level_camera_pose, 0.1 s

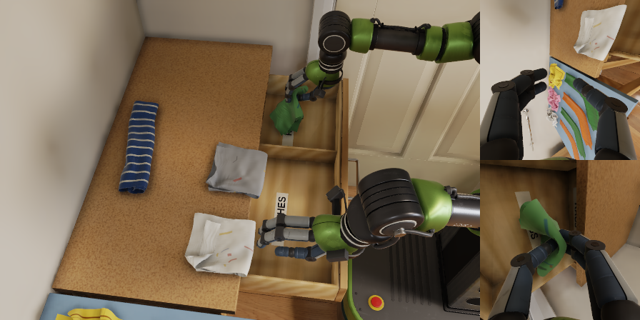R 114 926 847, -61 79 8, -78 -61 11, 0, tips 0 -8 147, 12 5 148, -12 7 148. L 37 736 333, -84 53 12, 52 85 -8, 40, tips 0 29 145, 12 -28 147, -12 -28 146. Base. Camera 1697, -2 82 57, 100 3 0
R528731462439579508422439511000t500500500i500500500m500500500 L509684333416553512552585492040t500500500i500500500m500500500 B500500500

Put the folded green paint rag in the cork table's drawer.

Rt500525486i500479489m500481490 L510684334416553514553585492040t500501500m500499500
